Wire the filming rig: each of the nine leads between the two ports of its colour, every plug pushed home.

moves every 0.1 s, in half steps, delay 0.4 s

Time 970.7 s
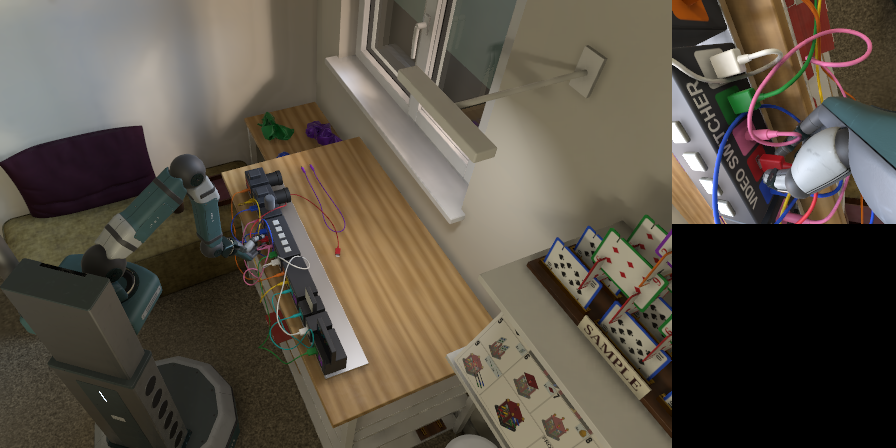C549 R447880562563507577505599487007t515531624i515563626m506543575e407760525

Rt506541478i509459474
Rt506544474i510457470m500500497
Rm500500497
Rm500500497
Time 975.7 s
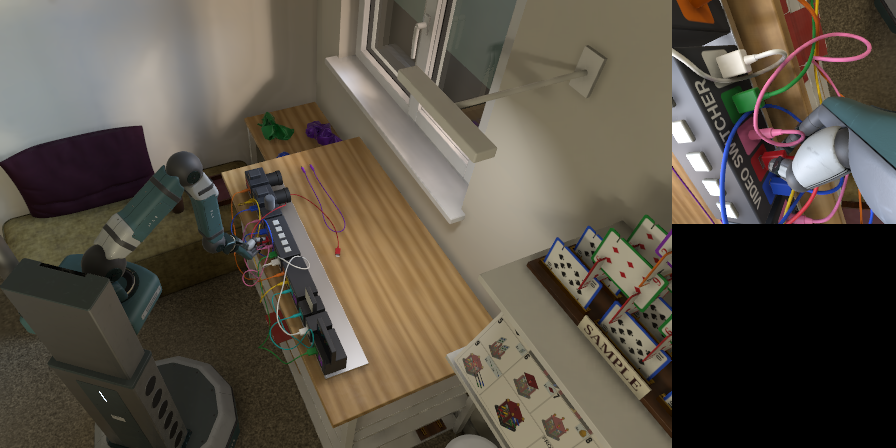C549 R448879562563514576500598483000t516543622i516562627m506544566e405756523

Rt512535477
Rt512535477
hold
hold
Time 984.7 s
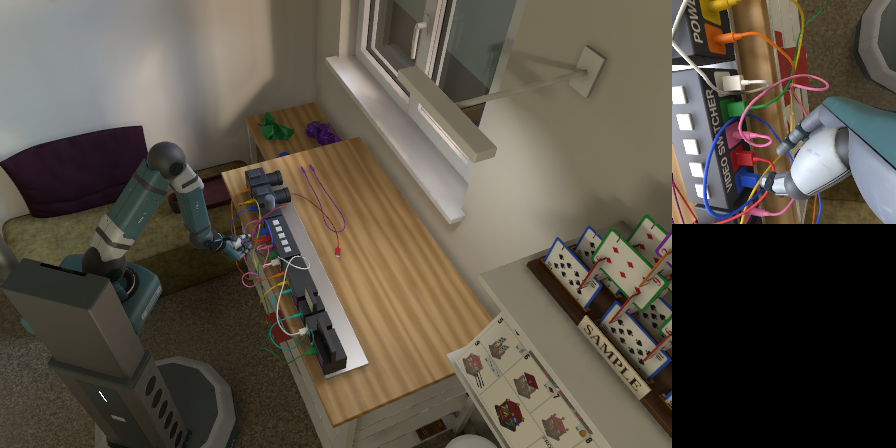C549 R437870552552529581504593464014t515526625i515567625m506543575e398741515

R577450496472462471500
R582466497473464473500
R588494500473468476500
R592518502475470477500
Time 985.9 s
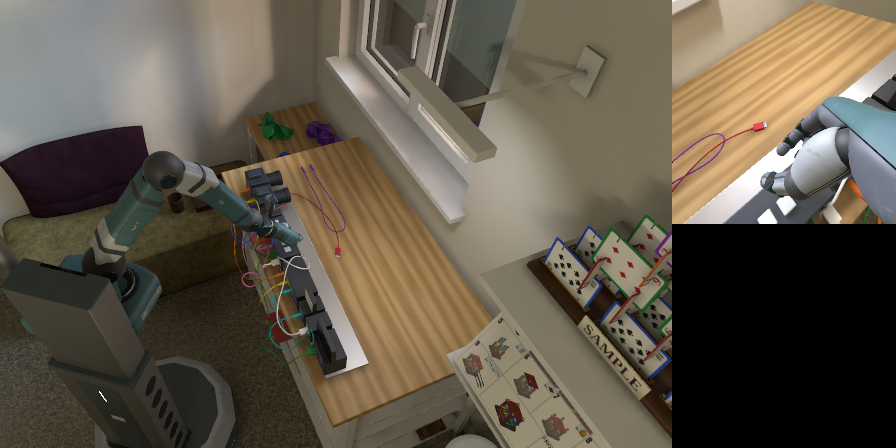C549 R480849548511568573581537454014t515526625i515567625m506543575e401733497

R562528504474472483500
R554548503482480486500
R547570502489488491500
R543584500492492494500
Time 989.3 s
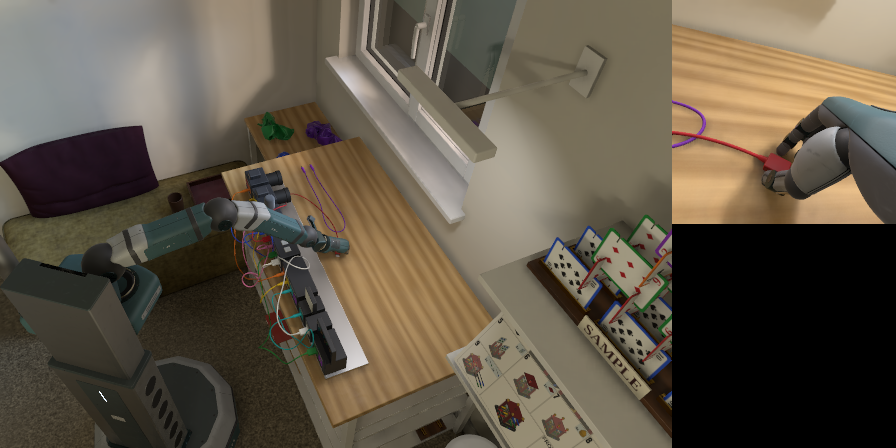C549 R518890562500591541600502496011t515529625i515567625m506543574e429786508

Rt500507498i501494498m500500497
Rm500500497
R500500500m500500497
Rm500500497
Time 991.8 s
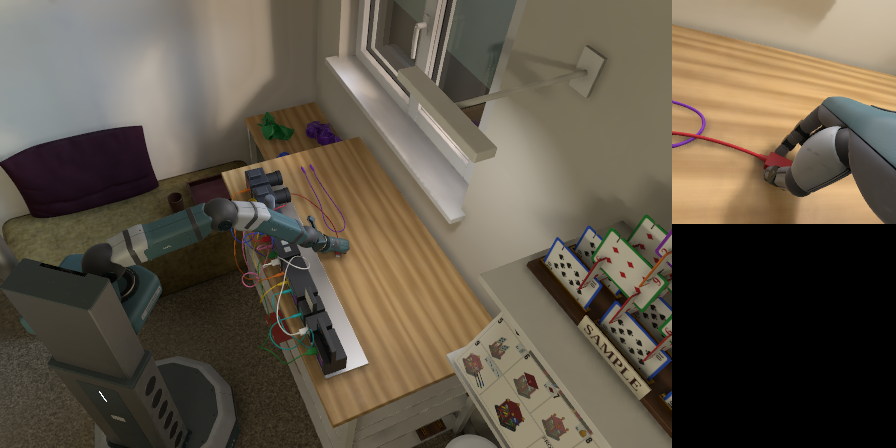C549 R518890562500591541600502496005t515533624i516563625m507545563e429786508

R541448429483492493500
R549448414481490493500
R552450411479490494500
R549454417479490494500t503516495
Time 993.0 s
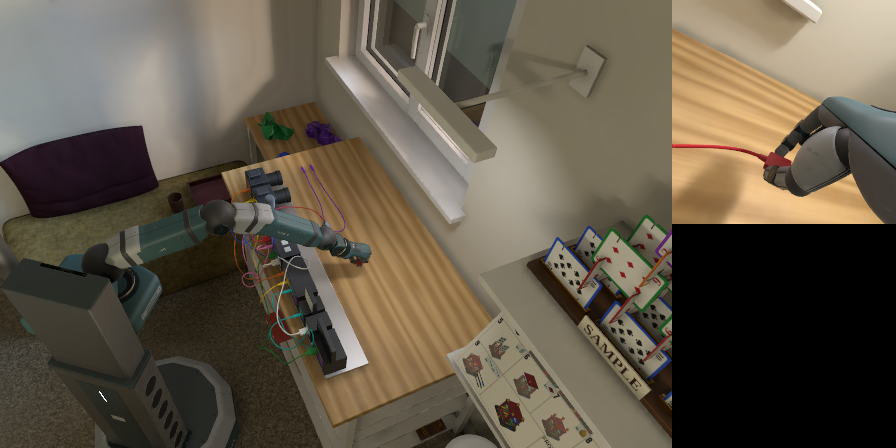C549 R535867532505598518599493508005t516533624i516563625m507545563e431774494

B514500508
B528500517
B541501526
R500502506 B552502532
B558502534
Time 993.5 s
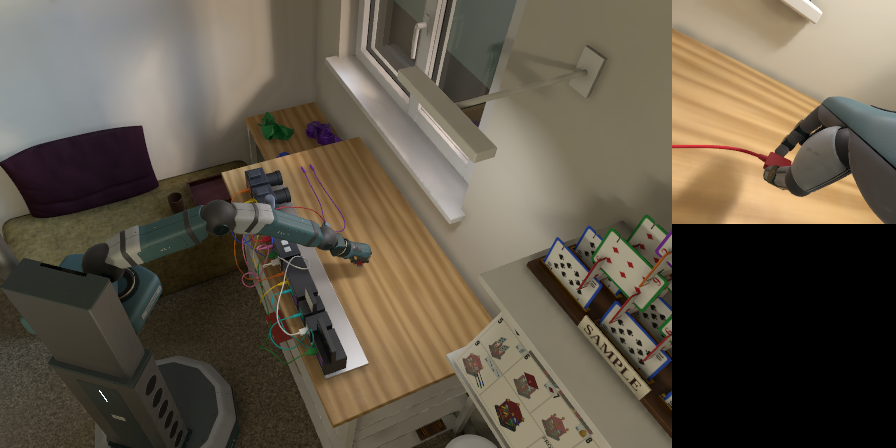C549 R535867533505598518599493509005t516533624i516563625m507545563e431774495

B560502533
B557502533
B551501529
B541501523
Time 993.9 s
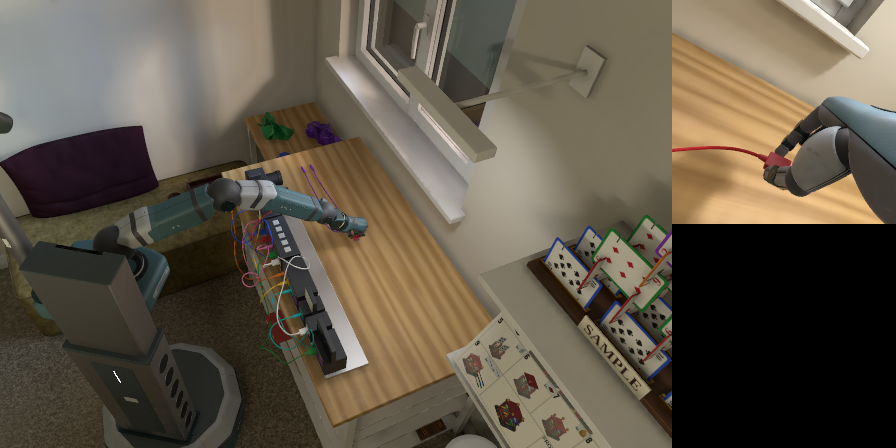C549 R532867567504598518598493517005t516533624i516563625m507545563e432774517

R500498497 B528501516
R500498494 B512500508
hold
hold
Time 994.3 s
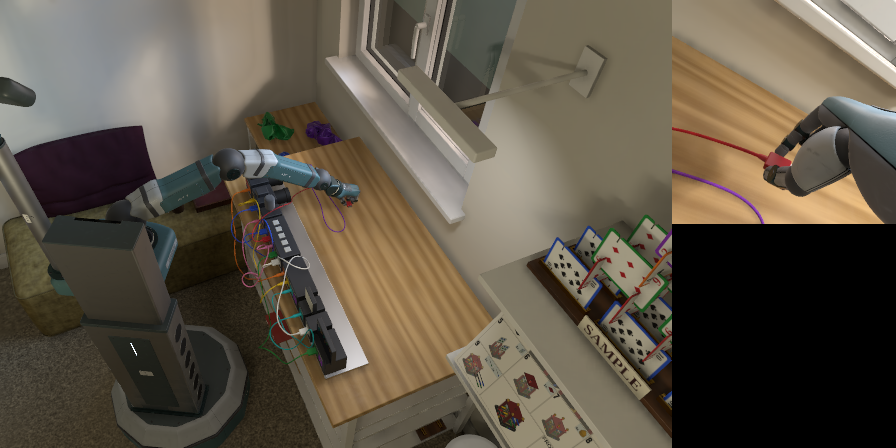C549 R527867603502598518597493525005t516533624i516563625m507545563e430774548

hold
hold
hold
R500498500
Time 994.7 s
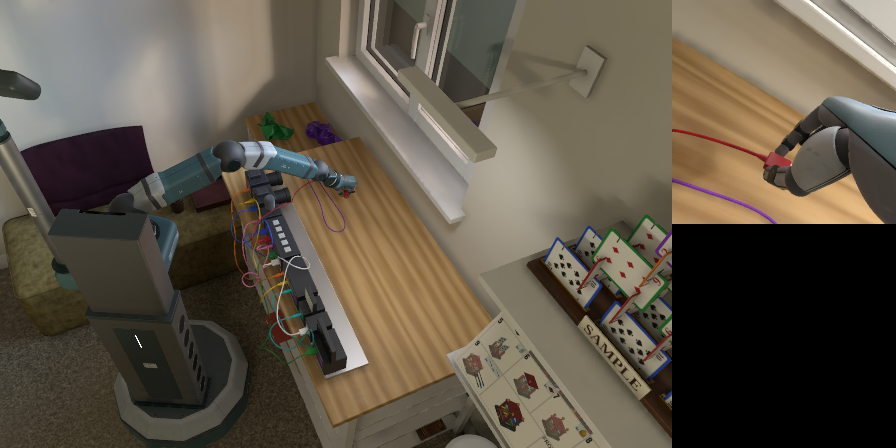C549 R524867614502598519596493528005t516533624i516563625m507545563e429774558

hold
hold
hold
R508500485497500500500
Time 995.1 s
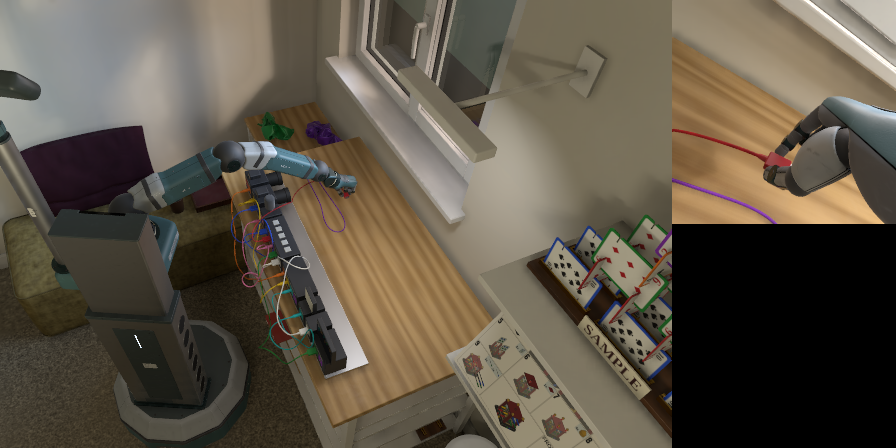C549 R524867614502598518596493528005t516533624i516563625m507545563e429774557

R520500469493498498500
R534500451483490496500
R544502438475482496500
R544510435472478495500
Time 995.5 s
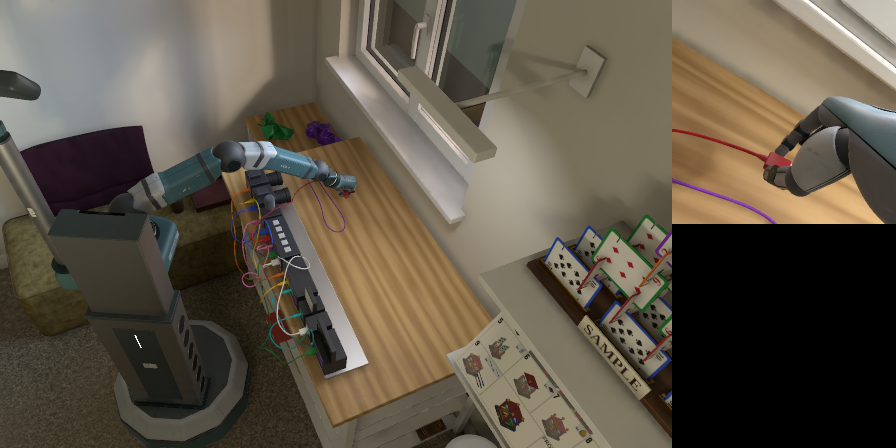C549 R524867614502598518596493528005t516533624i516563625m507545563e429774557

R542520436473478497500
R538538443479484497500
R533550450487492498500
R524546463494498500500
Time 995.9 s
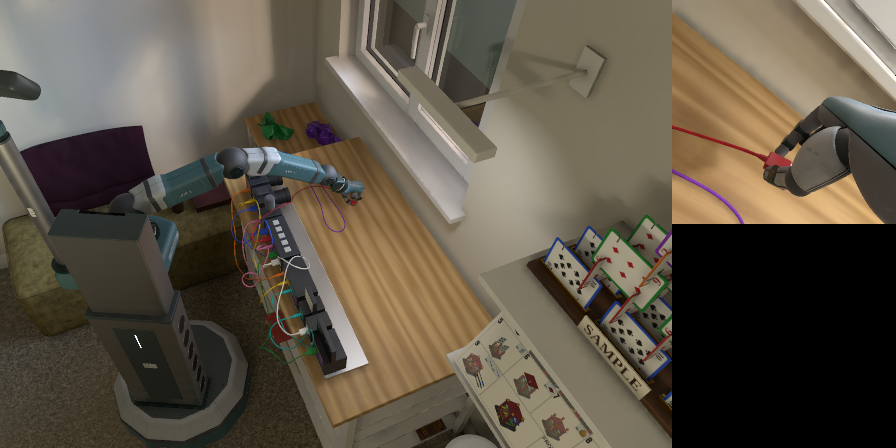C549 R532868603503600505593495537005t516533624i516563625m507545563e432777554

R514532477497500500500
R506516489
hold
hold
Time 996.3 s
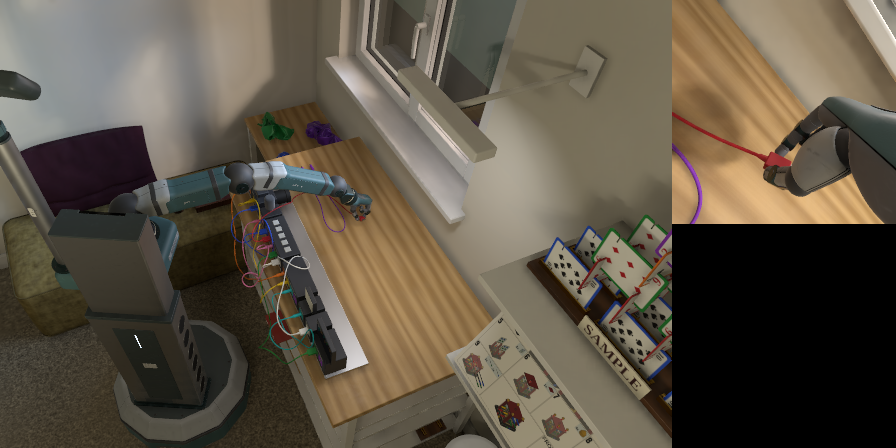C549 R539875592505600492588499547005t516533624i516563625m507545563e436789550

hold
R500508500t501512496i501487496
R500518500t501510497i501490497
R500530500t501508498i501491498
R500536500t501507498i501492498
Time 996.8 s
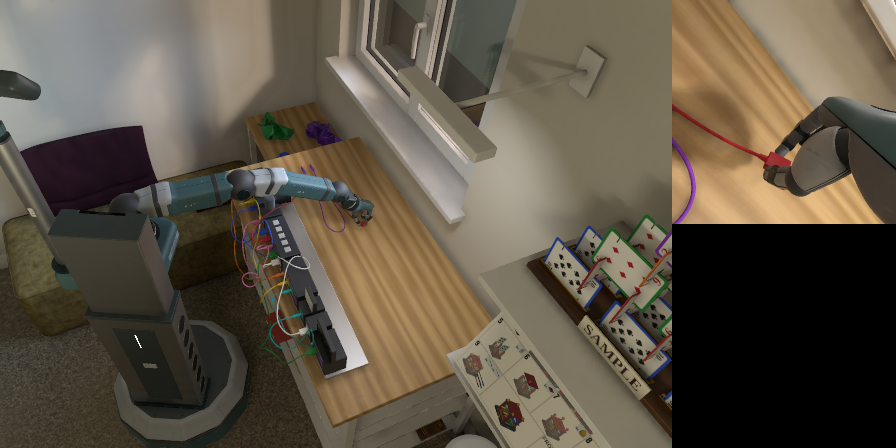C549 R541879589505599491588500547005t516533624i516563625m507545563e437795548

R500538500t501506498i501493498
R500532500499498498500i501494498
R498524501493490495500
R500514503489482491500t500506499m500500501
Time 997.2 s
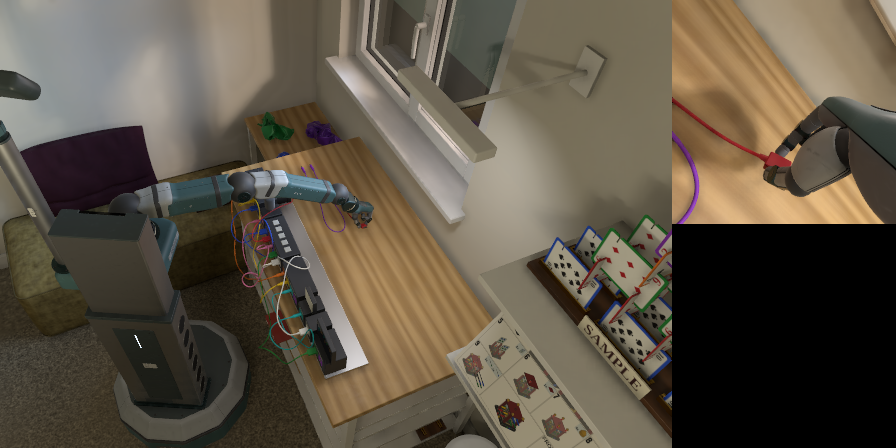C549 R541883589505599491588500547006t516533624i516563625m507545563e437798548

R498508504484474488500t500505499i500495499
R498508504480468486500m500500502
R498510504478466484500
R497512505479468482500
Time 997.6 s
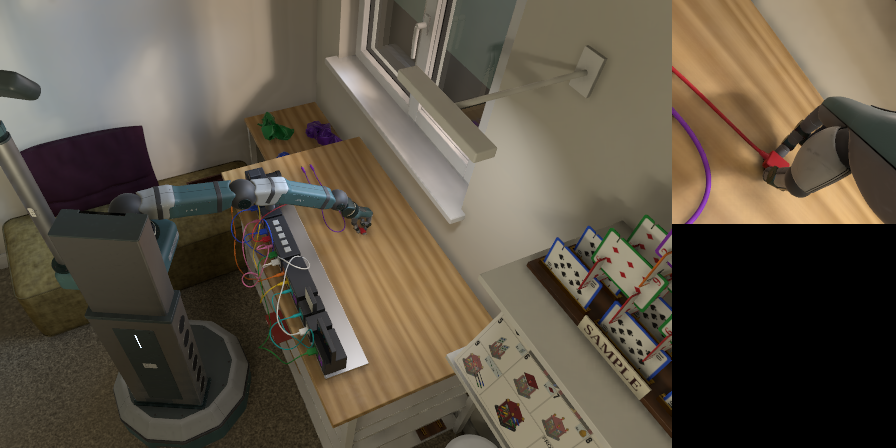C549 R541890589506599489587500550006t516533624i516563625m507545563e437805548

R495512504480468477500
R497512503479470476500t500504499m500500501
R497512503480470475500t500504499
R494514502482472473500
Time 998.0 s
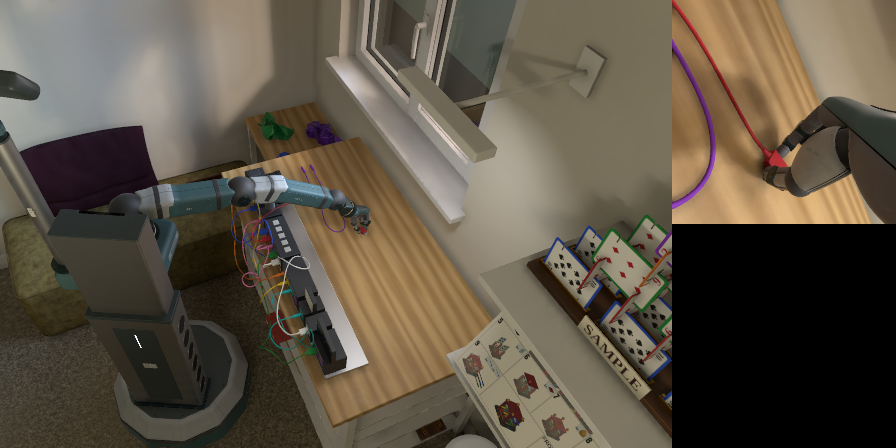C549 R541890589520596479574499567007t517533624i515564625m507544564e437803550

R494512502482474471500
R494512502482476471500
R494512502482478468500
R494512502484480466500
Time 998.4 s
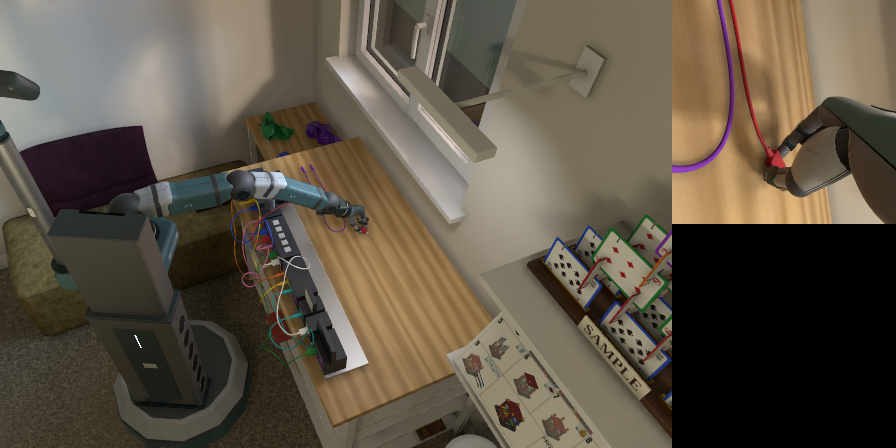C549 R541890590542586472557499582006t515533624i515564625m507544565e436797551

R494510502488486471500
R495510504491490481500
R497506503495494491500
R498506501497498497500
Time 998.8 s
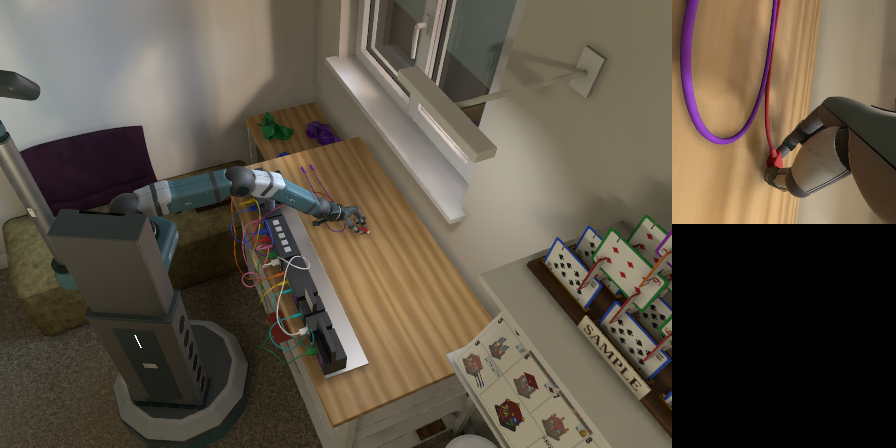C549 R541891590565570471541499591006t515533624i515564625m507544565e436794552

hold
hold
Rt502509498i501491497m500500501
Rt503516496i503485495
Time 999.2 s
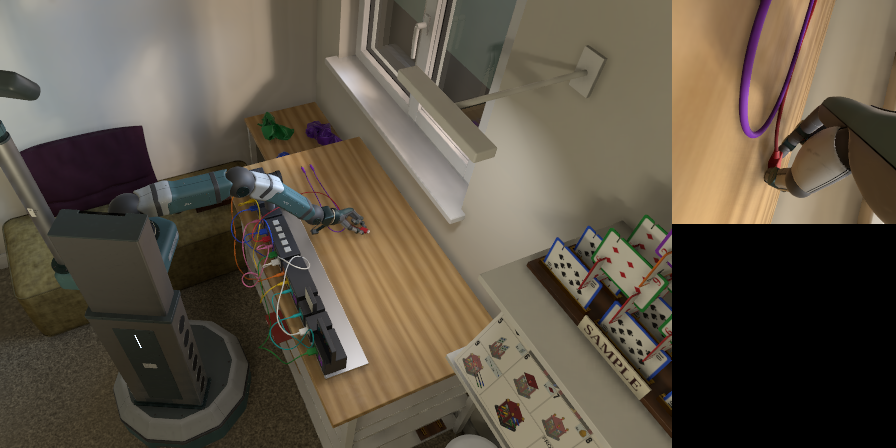C549 R541891590577557473534500594007t515532624i515563625m507544565e436796552

Rt503518494i503483494m500500499
Ri503483494m500501498
hold
Rm500500498
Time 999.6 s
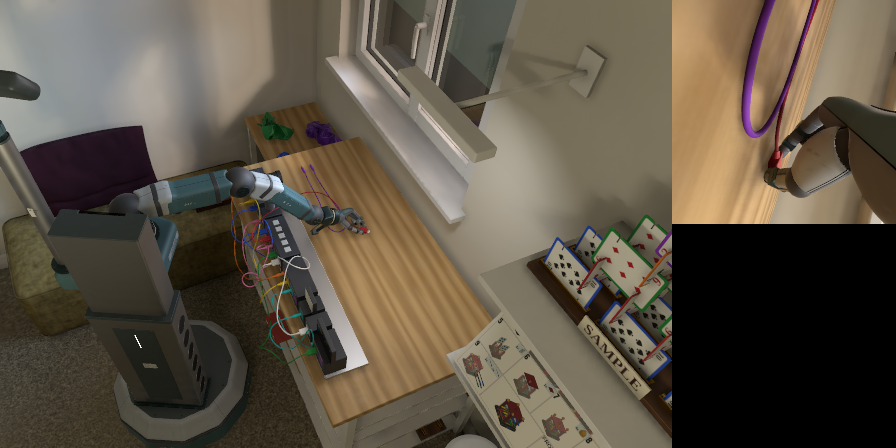C549 R541891590578557473533500594007t515532624i515563625m507544566e436796552

R497504500
R497498500
R497488500
R499470498
R497450497501500502500
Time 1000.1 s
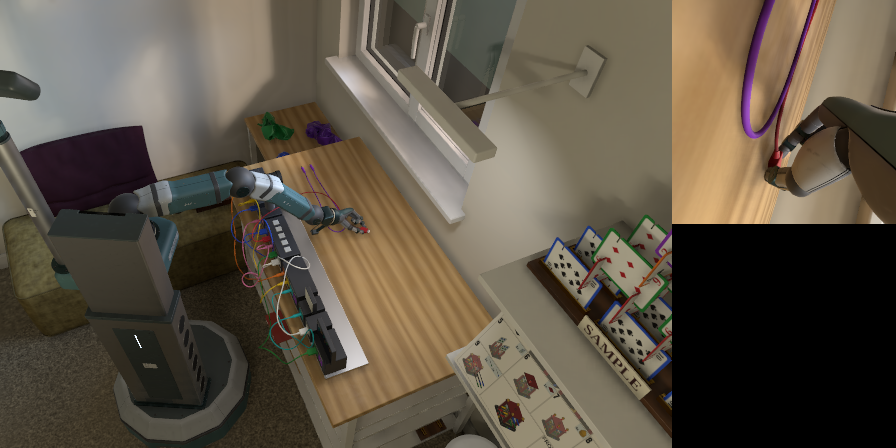C549 R541891591578557473533500594006t515533624i515563625m507545564e436796552

R489428494501502504500
R481410490499502508500
R464398484498502510500
R445396479496500511500
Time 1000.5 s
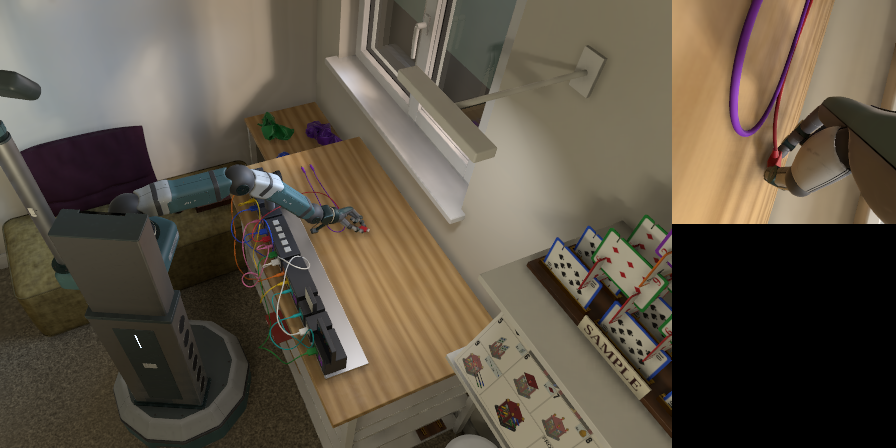C549 R541888591577557473533500594005t515533624i516563625m507544563e435792552

R425400478496500511500
R412406476498500513500
R405412474496500514500
R402416474495498515500
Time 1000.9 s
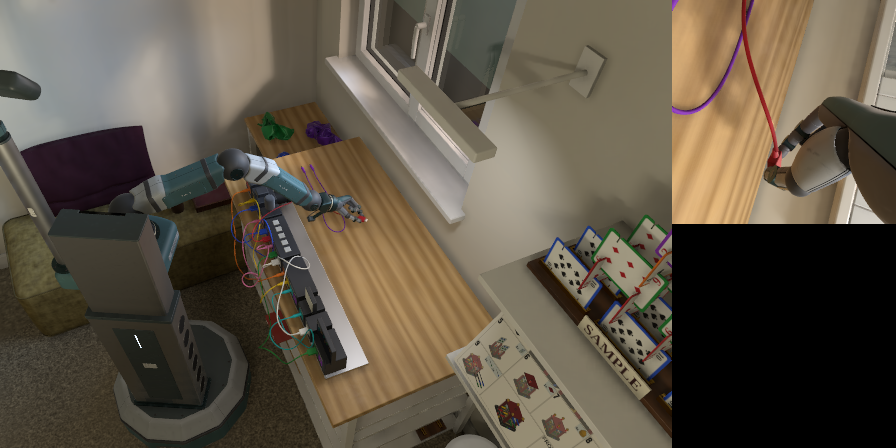C549 R536870589574561472534502594005t515533624i516563625m507544563e432773551

R400428474493498517500
R392440475493498517500
R386452473493496519500
R380460472490496522500
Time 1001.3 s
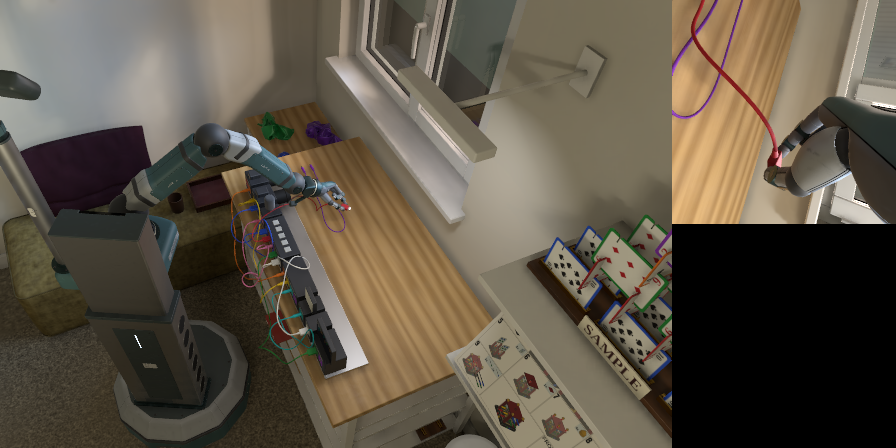C549 R518850584569566471533507594005t515533624i516563625m507544563e419747547

R378468474490494522500
R377472478490494522500
R376478489489490523500
R375486501489486523500
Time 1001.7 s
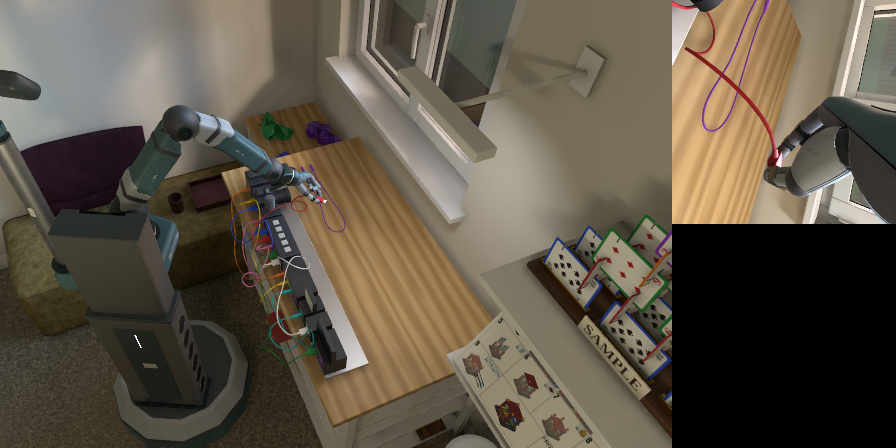C549 R495837579562572469530515594005t515533624i516563625m507544563e401729540

R376498516487482522500
R378508530487478519500
R385518548491472514500
R394528564494468508500
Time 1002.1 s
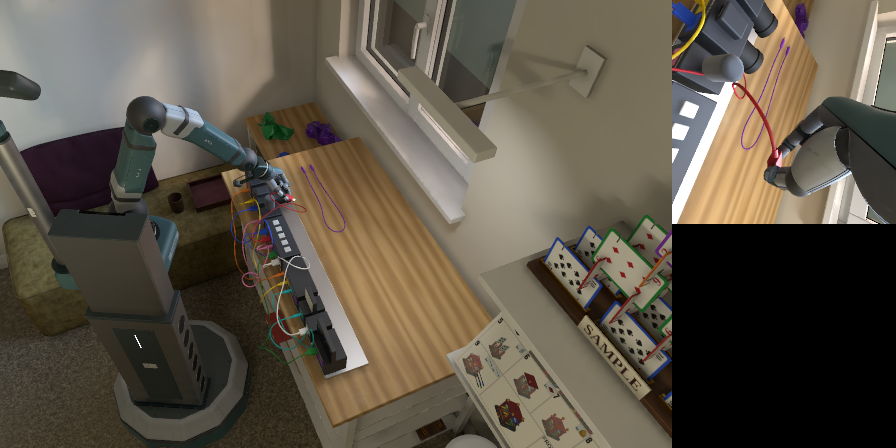C549 R468831574552579467521525594005t515533624i516563625m507544563e383718533

R403536580498468504500
R411542592501466502500
R416548592506468498500
R422550587510470494500
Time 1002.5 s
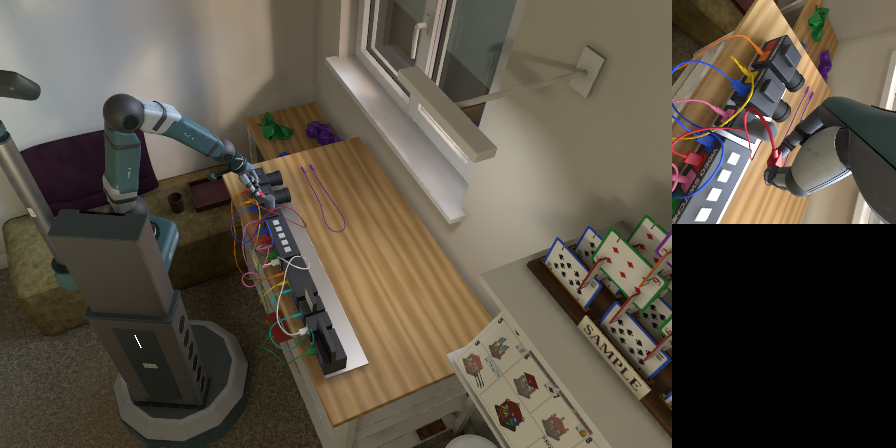C549 R442832579548582469502535594005t515533624i516563625m507544563e371715530

R430550578513472491500
R437552571518476490500
R443556569522478489500
R448556565522480489500
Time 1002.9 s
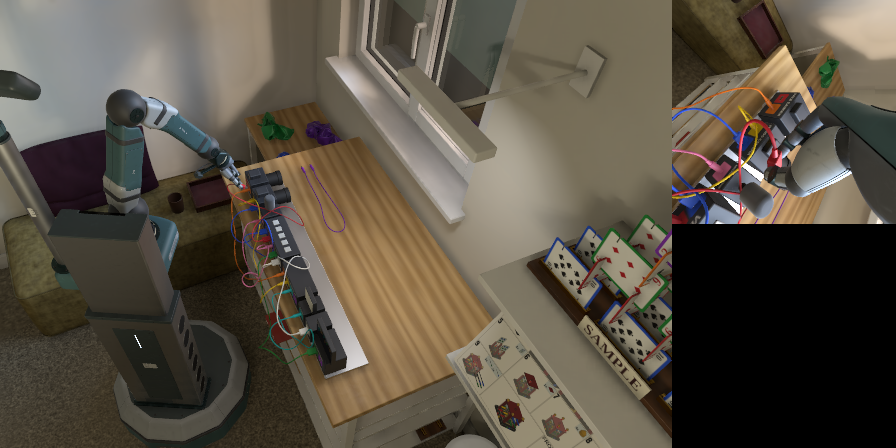C549 R425841597554582481480535592005t515533624i516563625m507544563e372717538

R457554557522482489500
R466554549525486489500
R479554540525490489500
R489554533523492487500
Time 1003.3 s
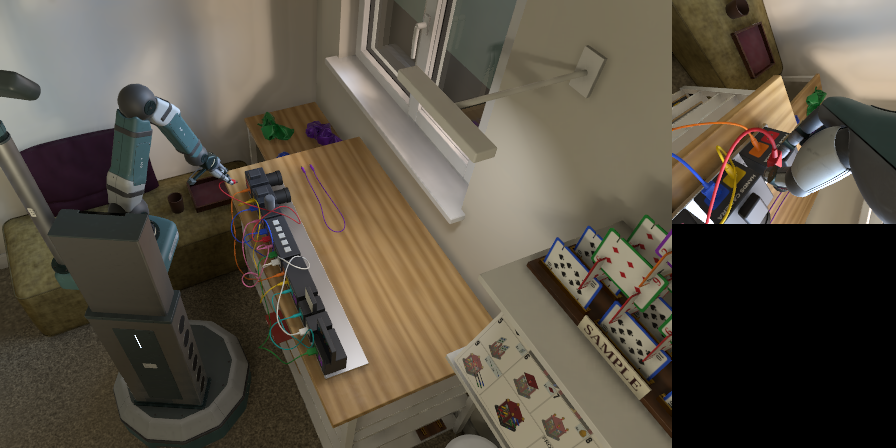C549 R413852612562578501466526590005t515533624i516563625m507544563e375722552

R494554529523494487500
R496550525522496489500
R497536518516496491500
R499522511510498494500
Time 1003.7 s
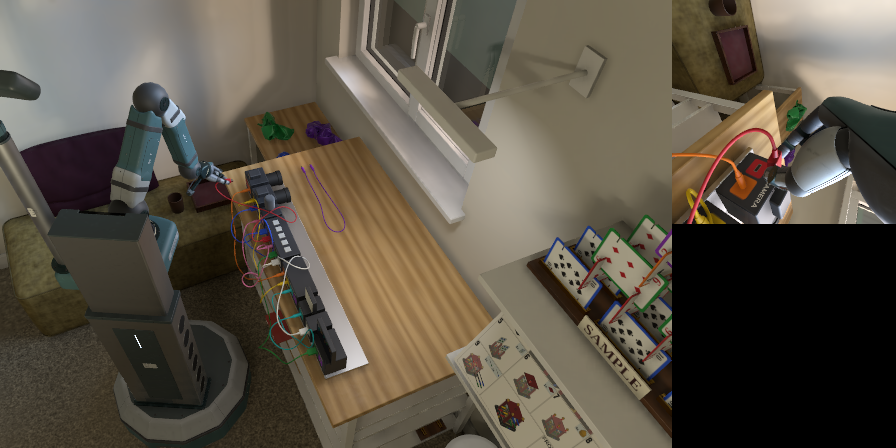C549 R407863623567571520459515590005t515533624i516563625m507544563e378733569

R500512506
hold
hold
hold
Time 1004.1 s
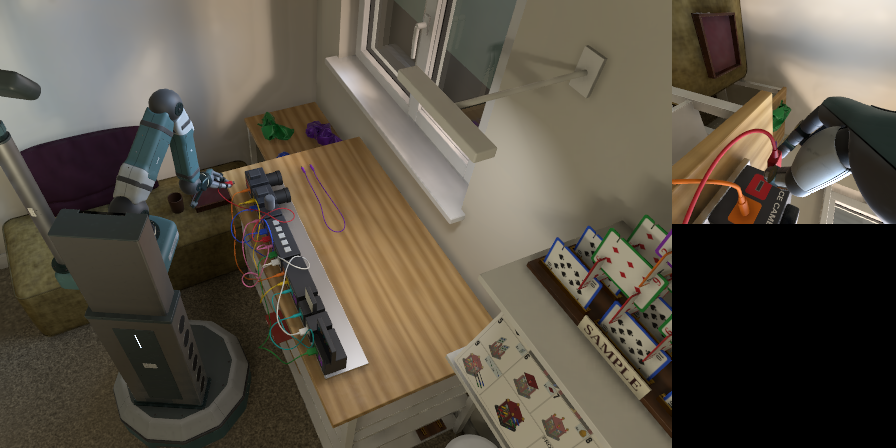C549 R406873629572562532456505590005t515533624i516563625m507544563e382747583

R507504505501502502500
R516508510503504503500
R525512513503506503500
R529514515501508504500
R530514516501508504500
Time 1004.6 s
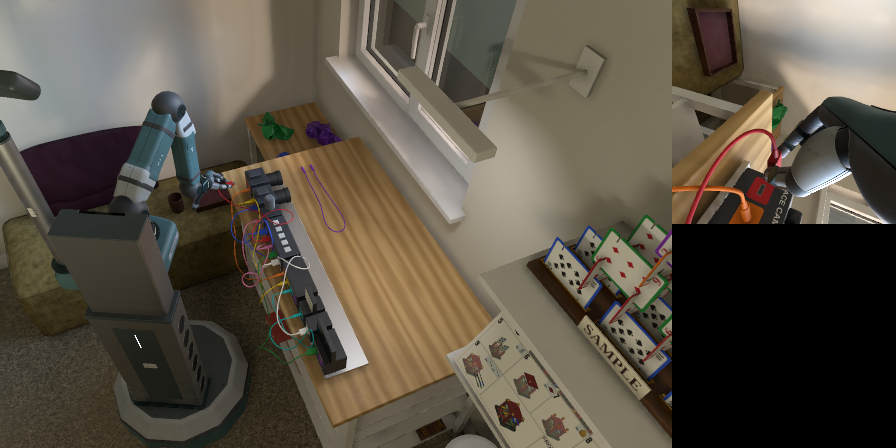C549 R406874629572560534456503590005t515533624i516563625m507544563e382750584

R529514515503506503500
R523508511501506502500
R516502510
R508500503
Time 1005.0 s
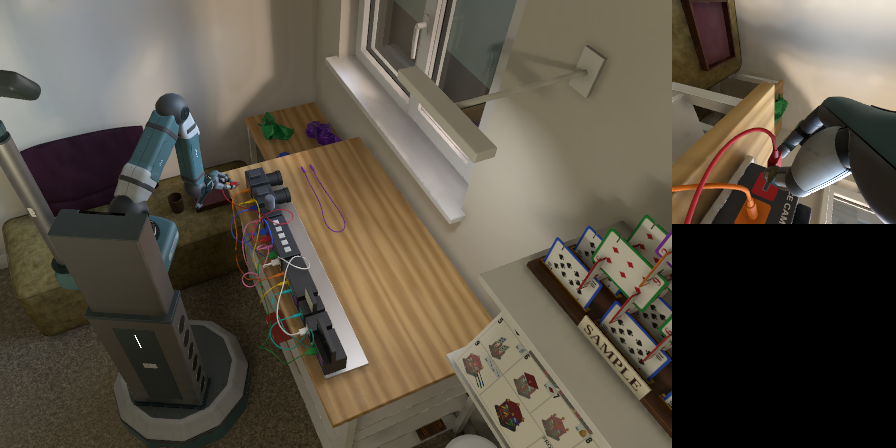C549 R411876632572561531460501592005t515533624i516563625m507544563e385752585

hold
hold
hold
R501498502
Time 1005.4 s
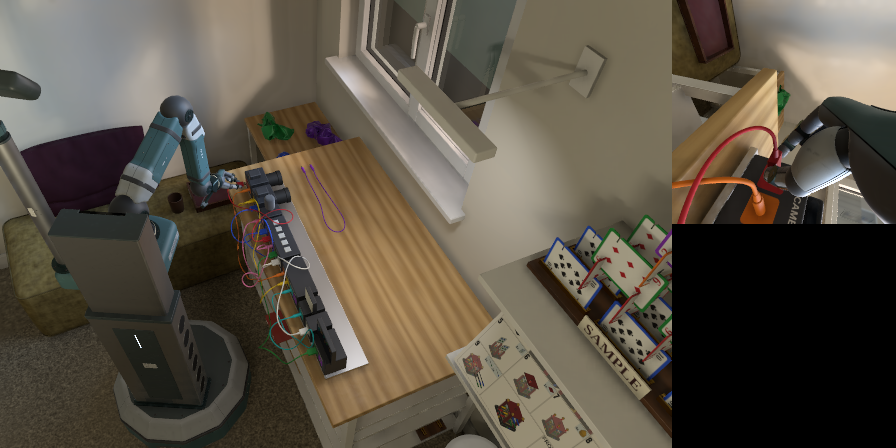C549 R416878635573562529463499593005t515533624i516563625m507544563e388755586

R504498502
R505500503
R504500502
R504500502500500500500
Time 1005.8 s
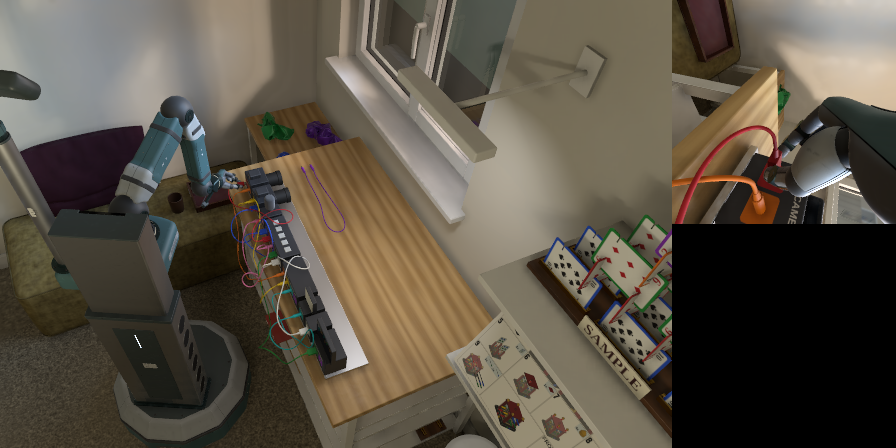C549 R417878635573562529464500593005t515533624i516563625m507544563e388755586

R504500502
R505500503
hold
hold
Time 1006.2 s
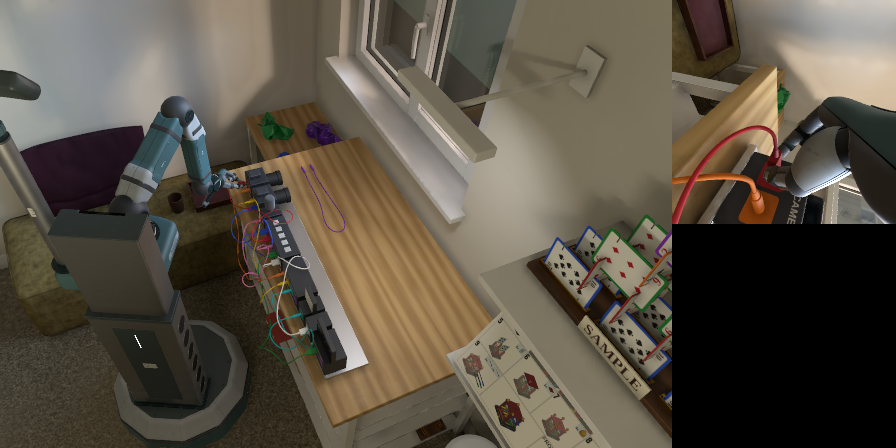C549 R417878635573562529464500593005t516533624i516563625m507544563e388755586

hold
R504502499500500500500t501514496i502484495
R505504496500500497500t501513496i502486495
R505504496505496488500t501512497i502487496
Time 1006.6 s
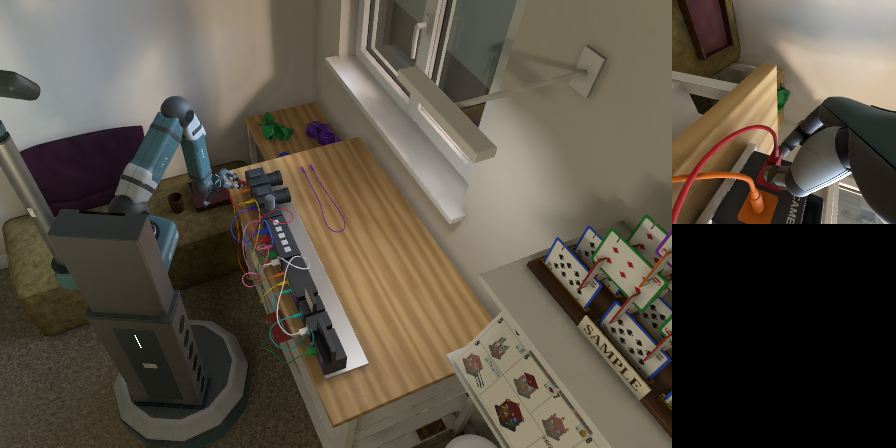C549 R418878635573562528464500593005t516533624i516563625m507544563e388755585

R502506496511492479500t501511497
R502506496512490474500i502488497
R503506497513490472500i501489497
R502506499515492471500t500510497
